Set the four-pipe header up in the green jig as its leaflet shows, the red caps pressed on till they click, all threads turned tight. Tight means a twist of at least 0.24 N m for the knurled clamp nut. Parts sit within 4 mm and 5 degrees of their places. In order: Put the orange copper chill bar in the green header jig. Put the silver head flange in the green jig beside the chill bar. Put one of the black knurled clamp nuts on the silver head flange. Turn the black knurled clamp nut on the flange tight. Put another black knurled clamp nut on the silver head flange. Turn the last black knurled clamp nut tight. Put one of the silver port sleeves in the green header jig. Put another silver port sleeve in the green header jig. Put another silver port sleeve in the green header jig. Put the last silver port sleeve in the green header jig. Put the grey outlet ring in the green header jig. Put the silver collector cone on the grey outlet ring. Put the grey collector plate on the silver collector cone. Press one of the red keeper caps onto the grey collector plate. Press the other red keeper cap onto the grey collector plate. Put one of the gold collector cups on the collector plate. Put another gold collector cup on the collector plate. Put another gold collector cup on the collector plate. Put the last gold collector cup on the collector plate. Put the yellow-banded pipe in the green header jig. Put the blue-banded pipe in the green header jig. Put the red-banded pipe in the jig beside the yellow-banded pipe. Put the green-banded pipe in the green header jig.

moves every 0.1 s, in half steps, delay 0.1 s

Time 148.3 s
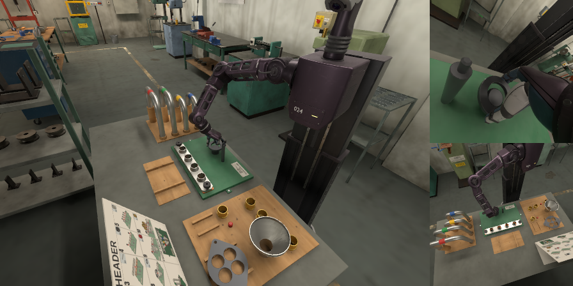C537 R498668474500600500600500498077t512496604i520586605m505585605r491536547l481535543e508577502

R498524494496500498500
R498536497
R502542499
R502534499
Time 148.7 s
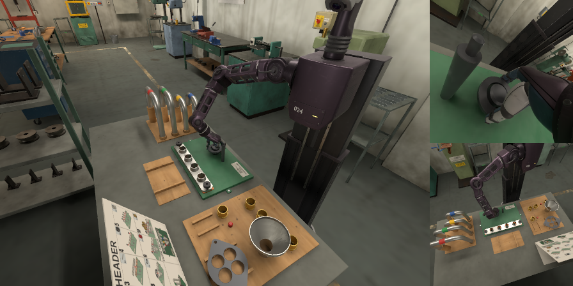C537 R498674473501600498600499498077t512495604i521586605m505584605r491536547l481535543e508582499

R502524499
R501514497
R502506499
hold
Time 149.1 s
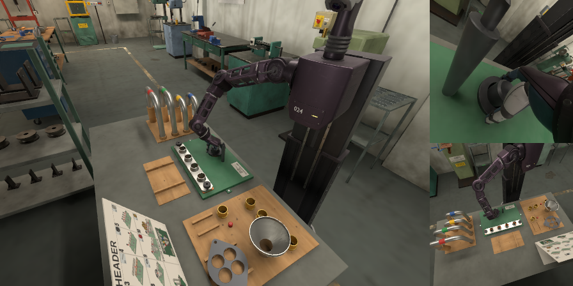C537 R498678473501600498600499498077t511495604i521586605m505584605r491536547l481535543e509585498

hold
Rt501511501i499495501m500495500
R502498499t500501500i500501500m500501500
Rt500498500i500502499m500502500
R501492497t500496500m500504500
R502468499t500497500m500504500
R500446500
